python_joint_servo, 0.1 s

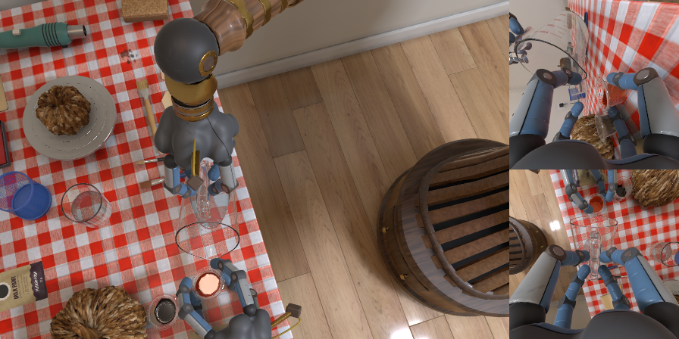R joints 37 86 -72 71 93 -90 92, 857 -205 194, 9 33 -94, 53 -81 -24, 26, tips 0 -23 177, 23 3 177, 2 22 177, -21 -2 176. L joints 26 85 -115 63 7 35 121, 904 -43 56, 26 -90 -34, -75 3 -66, 71, tips 0 45 179, 45 0 178, 0 -45 177, -48 -1 178. Torso joints 162. Camera 850 26 970, -11 -28 -96, -96 29 2
right.servo_j([0.639, 1.503, -1.260, 1.233, 1.632, -1.568, 1.612])
right.gripper.move(0.026)
right.move_thumb(0.000, -0.023, 0.177)
right.move_index(0.023, 0.003, 0.177)
right.move_middle(0.002, 0.022, 0.177)
right.move_ring(-0.021, -0.002, 0.176)
left.servo_j([0.456, 1.483, -2.002, 1.096, 0.118, 0.609, 2.108])
left.gripper.move(0.071)
left.move_thumb(0.000, 0.045, 0.179)
left.move_index(0.045, 0.000, 0.178)
left.move_middle(0.000, -0.045, 0.177)
left.move_ring(-0.048, -0.001, 0.178)
torso.move(0.162)

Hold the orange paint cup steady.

right.servo_j([0.640, 1.504, -1.259, 1.234, 1.633, -1.568, 1.612])
right.gripper.move(0.011)
right.move_thumb(0.002, -0.006, 0.166)
right.move_index(0.001, -0.013, 0.163)
right.move_middle(-0.013, 0.003, 0.165)
right.move_ring(-0.004, 0.013, 0.166)
left.gripper.move(0.069)
left.move_thumb(0.000, 0.044, 0.178)
left.move_ring(-0.045, 0.000, 0.178)
